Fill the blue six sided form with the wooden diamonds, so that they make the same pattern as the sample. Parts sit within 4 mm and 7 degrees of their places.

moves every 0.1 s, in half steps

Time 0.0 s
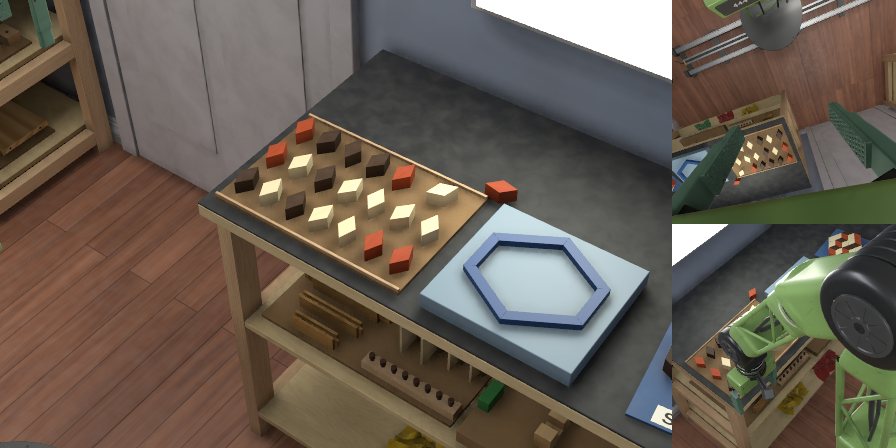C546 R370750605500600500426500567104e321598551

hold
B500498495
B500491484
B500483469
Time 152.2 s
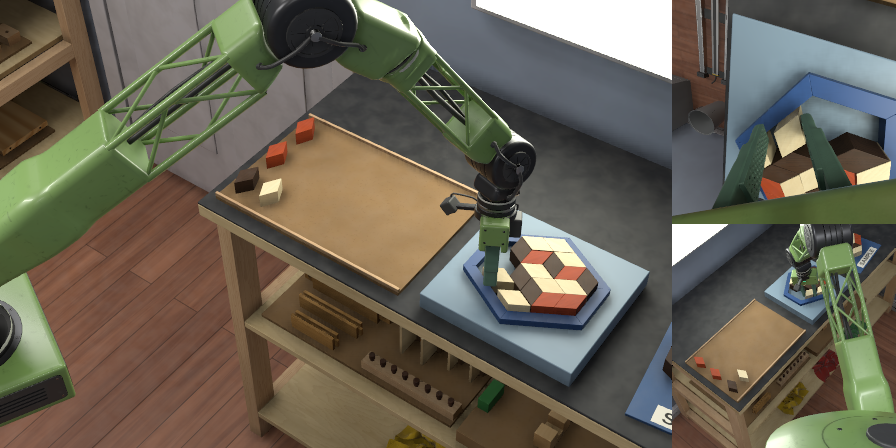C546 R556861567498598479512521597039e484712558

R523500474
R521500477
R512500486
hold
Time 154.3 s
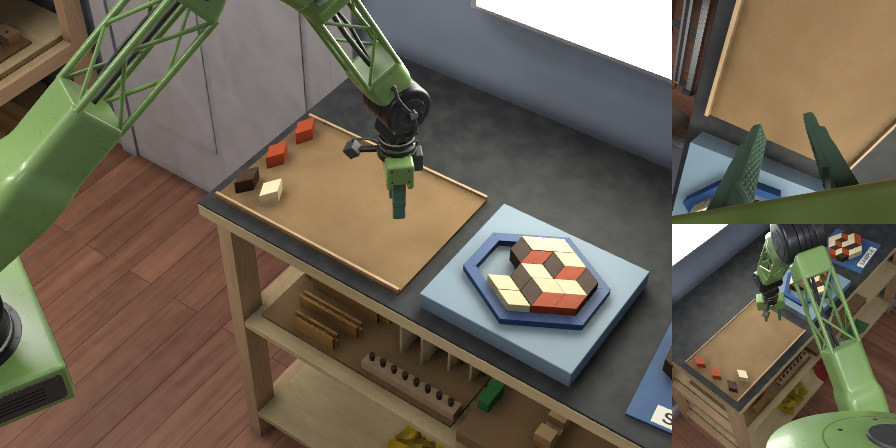C546 R517856607500600497491503600045e461695579

R421500578506488501500
R421500575502490501500
R419500574502490501500
R419500574502488501500
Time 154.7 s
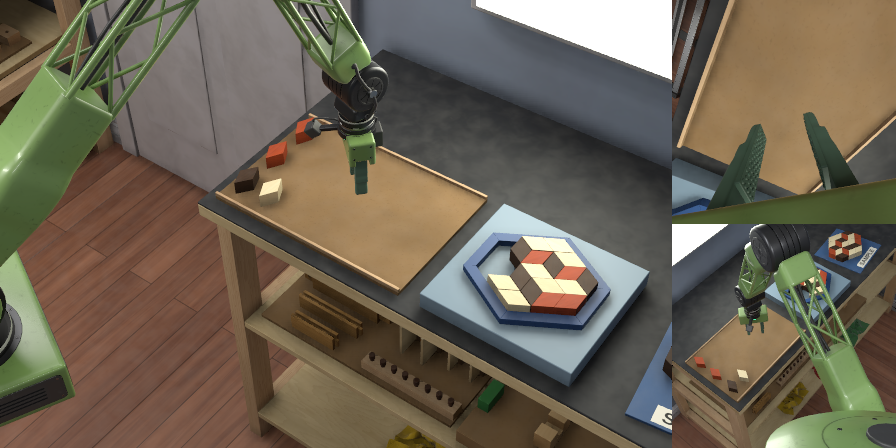C546 R497856626500600500481500598045e451693591

R421498575500488500500
R419500574500490500500
R421502571502490501500
R427500567501488503500
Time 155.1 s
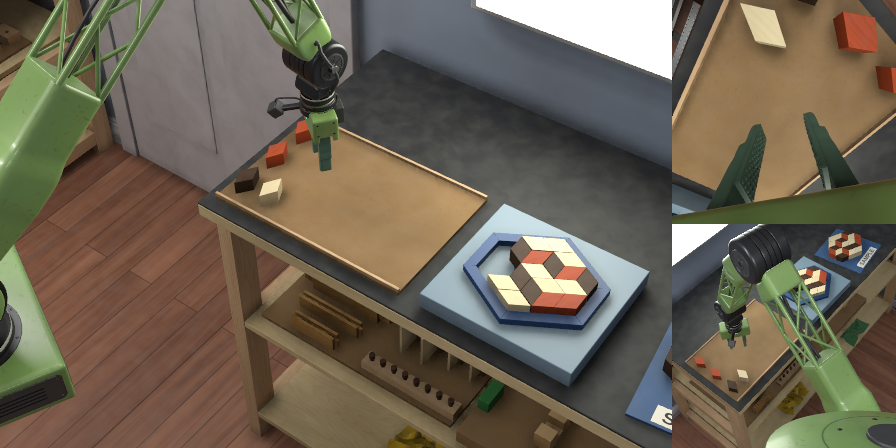C546 R480856643500600500473500596045e440691603

R439500558499490502500
R454500543500494500500
R477500522
R493500505
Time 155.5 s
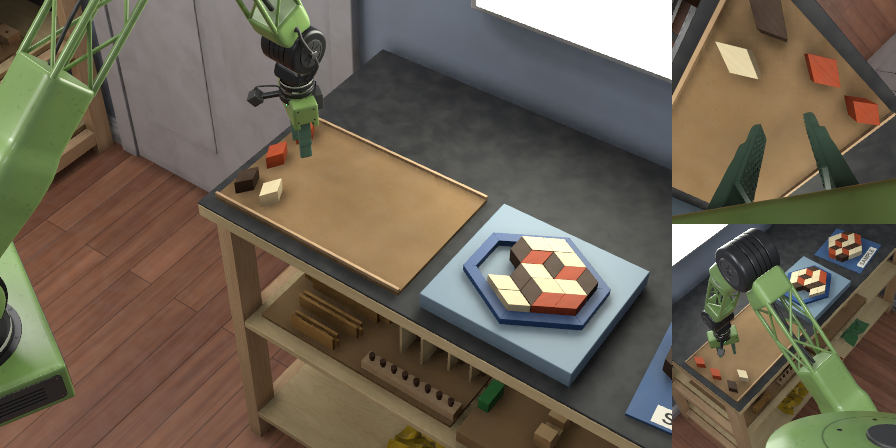C546 R472856651500600500469500595045e433691610

R500500500
hold
B499501501
B498505510
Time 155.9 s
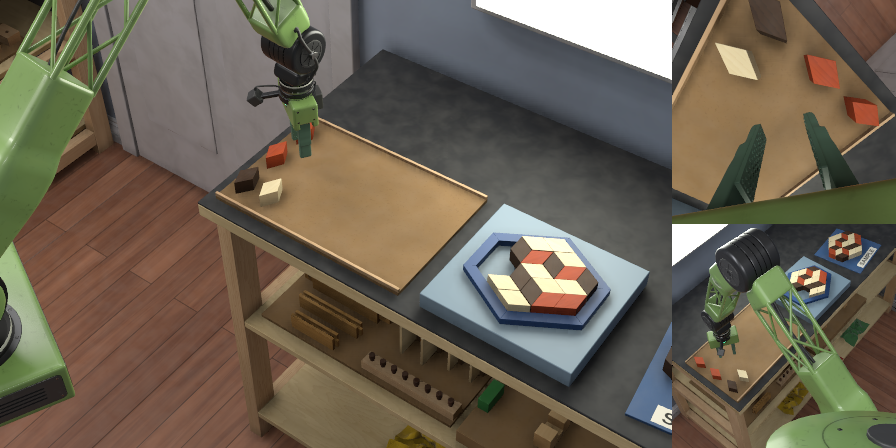C546 R471856651500600500469500595045e433691610

B496510523
B494513529
B495510522
hold
